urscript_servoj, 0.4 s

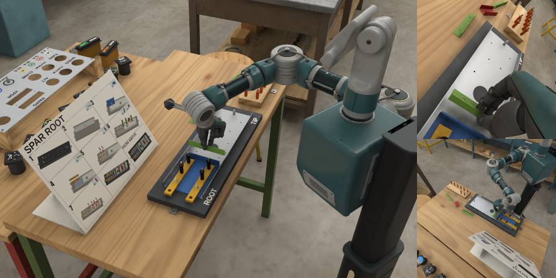R joints 90 -6 -95 86 75 -112 149, 459 149 76, -6 10 -99, 51 -85 -11, 0, tips 15 39 125, 24 52 125, 6 52 126, -10 42 57, -22 41 52. Torso joints 692. Base. Camera -437 768 1013, 63 -44 -64, -58 -82 0
servoj([1.5659, -0.1110, -1.6547, 1.5027, 1.3083, -1.9535, 2.6024])
rq_move(255)
set_thumb([0.015, 0.039, 0.125])
set_index([0.024, 0.052, 0.125])
set_middle([0.006, 0.052, 0.126])
set_ring([-0.010, 0.042, 0.057])
set_little([-0.022, 0.041, 0.052])
set_torso([0.692])
set_base([0.000, 0.000, 0.0000])

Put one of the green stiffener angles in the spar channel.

servoj([1.5470, -0.0906, -1.6449, 1.4876, 1.3129, -1.9271, 2.5680])
set_thumb([0.016, 0.046, 0.121])
set_index([0.023, 0.048, 0.124])
set_middle([0.006, 0.049, 0.124])
set_ring([-0.010, 0.041, 0.058])
set_little([-0.021, 0.041, 0.052])
set_base([0.000, 0.000, -0.0003])
